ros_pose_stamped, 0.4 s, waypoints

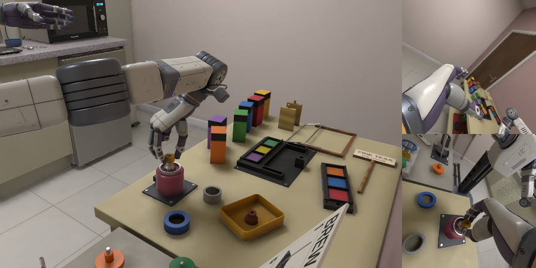R 548 -402 100, 0 1 -100, -88 48 0, 20, tips 16 28 125, 24 64 125, 7 63 126, -10 40 66, -21 40 59. L 587 48 386, 28 -94 -17, -96 -27 -6, 96, tips 15 12 123, 21 -106 124, 4 -106 125, -13 -107 122, -28 -104 102. Camera 30 -847 471, 75 51 -42, 57 -82 2
right_pose: {position: {x: 0.5477, y: -0.4018, z: 0.1002}, orientation: {x: -0.508, y: 0.861, z: 0.004, w: 0.005}}
right_gripper: {position: 0.0200}
right_thumb: {thumb_x: 0.0164, thumb_y: 0.0283, thumb_z: 0.1249}
right_index: {index_x: 0.0241, index_y: 0.0638, index_z: 0.1253}
right_middle: {middle_x: 0.0068, middle_y: 0.0628, middle_z: 0.1257}
right_ring: {ring_x: -0.0098, ring_y: 0.0401, ring_z: 0.0661}
right_little: {little_x: -0.0212, little_y: 0.0395, little_z: 0.0590}
left_pose: {position: {x: 0.5871, y: 0.0483, z: 0.3859}, orientation: {x: 0.599, y: -0.477, z: 0.527, w: 0.368}}
left_gripper: {position: 0.0960}
left_thumb: {thumb_x: 0.0150, thumb_y: 0.0120, thumb_z: 0.1231}
left_index: {index_x: 0.0211, index_y: -0.1056, index_z: 0.1242}
left_middle: {middle_x: 0.0040, middle_y: -0.1062, middle_z: 0.1253}
left_ring: {ring_x: -0.0126, ring_y: -0.1069, ring_z: 0.1215}
left_little: {little_x: -0.0281, little_y: -0.1044, little_z: 0.1022}

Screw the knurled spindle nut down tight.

right_pose: {position: {x: 0.5476, y: -0.4032, z: 0.1014}, orientation: {x: -0.444, y: 0.896, z: -0.002, w: -0.002}}
right_gripper: {position: 0.0035}
right_thumb: {thumb_x: 0.0155, thumb_y: 0.0363, thumb_z: 0.1225}
right_index: {index_x: 0.0229, index_y: 0.0592, index_z: 0.1247}
right_middle: {middle_x: 0.0058, middle_y: 0.0572, middle_z: 0.1239}
right_ring: {ring_x: -0.0099, ring_y: 0.0401, ring_z: 0.0659}
right_little: {little_x: -0.0209, little_y: 0.0396, little_z: 0.0591}
left_pose: {position: {x: 0.5867, y: 0.0487, z: 0.3858}, orientation: {x: 0.599, y: -0.477, z: 0.527, w: 0.368}}
